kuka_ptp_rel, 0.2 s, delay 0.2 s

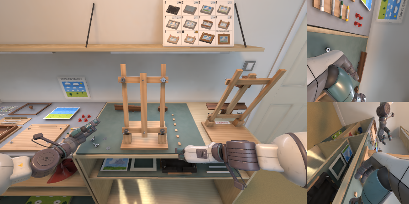R joints 122 68 -123 131 28 -24 0, 616 -180 919, 67 -5 -74, 7 100 -1, 53, tips 22 21 153, 33 95 154, 9 95 154. L joints 95 77 -101 118 -49 -27 -93, 729 306 1021, 66 -68 33, -65 -29 70, 25, tips 21 -27 154, 22 -89 155, 9 -54 93. Torso joints 461. Base. Head 0 30. Camera 217 0 1444, 87 0 -50, 0 -100 0

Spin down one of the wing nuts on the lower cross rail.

L: PTP_REL {A1 -0.58, A2 -1.08, A3 2.04, A4 -3.44, A5 -14.30, A6 2.32, A7 7.10}
L: GRIP(24.4)
